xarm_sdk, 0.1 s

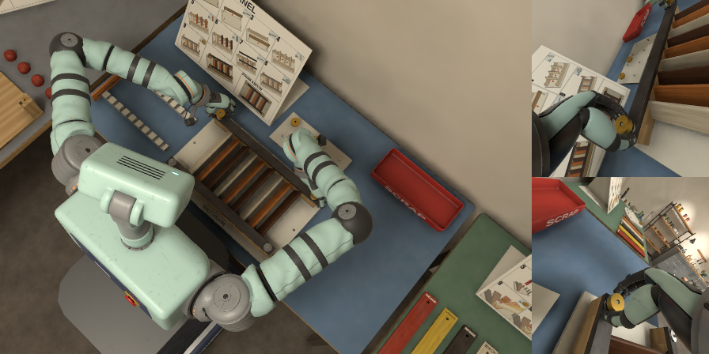R 457 -182 910, 0 0 -100, -30 -95 0, 30, tips 12 18 105, 20 60 105, 5 61 105. L 457 185 908, -1 0 -100, -84 54 1, 29, tips 12 -18 104, 20 -60 105, 5 -60 105. Base. Camera 6 -306 2305, 27 18 -95, 67 -74 5
right.set_servo_cartesian([457.2, -182.0, 910.2, -179.8, 0.1, -17.3])
right.set_gripper_position(314)
right.move_thumb(12.5, 17.8, 104.6)
right.move_index(20.3, 59.8, 104.9)
right.move_middle(4.9, 60.5, 105.4)
left.set_servo_cartesian([456.9, 184.8, 907.8, 179.2, -0.3, -122.4])
left.set_gripper_position(310)
left.move_thumb(12.2, -18.1, 104.0)
left.move_index(19.8, -60.3, 105.1)
left.move_middle(5.4, -60.0, 104.7)
base.move(0.0, 0.0, 0.0)

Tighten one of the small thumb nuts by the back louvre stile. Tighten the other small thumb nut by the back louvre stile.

right.set_servo_cartesian([457.6, -182.2, 910.9, -180.3, -0.1, 8.2])
right.set_gripper_position(317)
right.move_thumb(11.8, 17.5, 104.6)
right.move_index(20.3, 60.8, 105.9)
right.move_middle(4.9, 60.9, 105.4)
left.set_servo_cartesian([458.3, 185.1, 909.2, 179.5, 0.0, -95.9])
left.set_gripper_position(306)
left.move_thumb(12.5, -18.2, 103.6)
left.move_index(19.8, -60.4, 105.0)
base.move(0.0, 0.1, 0.0)
